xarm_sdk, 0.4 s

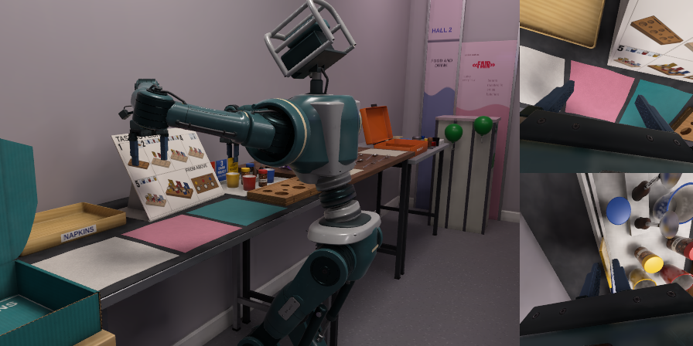R 586 -371 944, 0 0 -100, -100 5 0, 22. L 452 268 1044, 0 0 -100, 0 -100 0, 110. Base. Camera -527 1252 1263, 50 -84 -19, -86 -52 0
right.set_servo_cartesian([586.1, -371.2, 943.7, 179.9, -0.1, -92.7])
right.set_gripper_position(173)
left.set_servo_cartesian([451.6, 268.2, 1043.6, 180.0, 0.0, 0.0])
left.set_gripper_position(850)
base.move(0.0, 0.0, 0.0)

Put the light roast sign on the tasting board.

right.set_servo_cartesian([586.3, -371.1, 936.3, 179.9, 0.0, -92.7])
left.set_servo_cartesian([451.6, 268.2, 1043.5, 180.0, 0.0, 0.0])
base.move(-0.2, -0.2, 0.0)
